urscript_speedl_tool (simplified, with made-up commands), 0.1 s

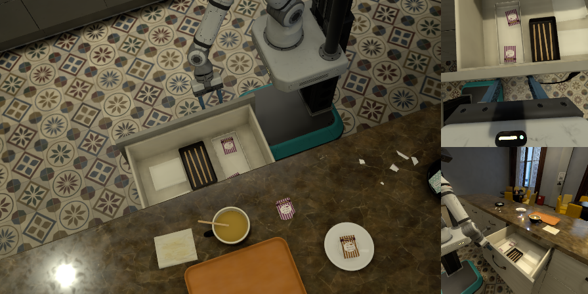R -149 1596 930, 14 90 -41, -94 0 -33, 58. Camera 1750, -7 90 43, 100 7 0

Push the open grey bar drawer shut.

speedl(in_tool([0.195, -0.003, 0.096, 0.00, 0.00, 0.00]), a=5)
rq_move(119)
